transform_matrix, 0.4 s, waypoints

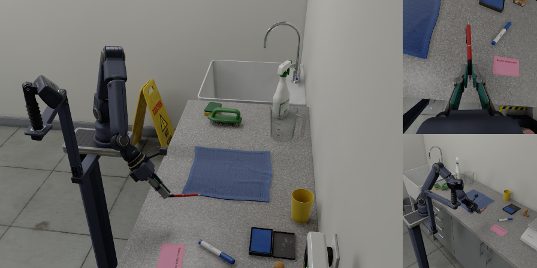R 432 -339 1026, 61 -8 -79, 19 -95 24, 8. Camera 763 -1401 1947, -16 83 -53, 98 17 -2
matrix: 0.767 0.190 0.613 0.432 0.296 -0.952 -0.075 -0.339 0.570 0.239 -0.786 1.026; gripper: 0.008

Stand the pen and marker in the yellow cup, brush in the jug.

matrix: 0.587 0.456 0.670 0.493 0.681 -0.725 -0.103 -0.327 0.438 0.517 -0.736 1.067
